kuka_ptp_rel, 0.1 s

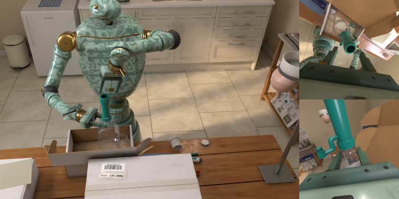R joints 23 27 -32 102 115 -40 -58, 486 -28 281, 39 92 0, 92 -39 0, 47. L joints 122 16 -99 77 154 -94 108, 486 -5 481, -2 -32 -95, 35 -89 29, 68. Torso joints 387. Base. Camera 1565 87 1285, -78 7 -63, 8 100 1

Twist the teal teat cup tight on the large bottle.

R: PTP_REL {A1 -0.02, A2 0.06, A3 0.02, A4 0.10, A5 0.01, A6 0.02, A7 0.04}
R: GRIP(30.2)
L: PTP_REL {A1 1.14, A2 -3.43, A3 -1.07, A4 -2.93, A5 1.29, A6 -3.57, A7 11.49}
L: GRIP(71.0)
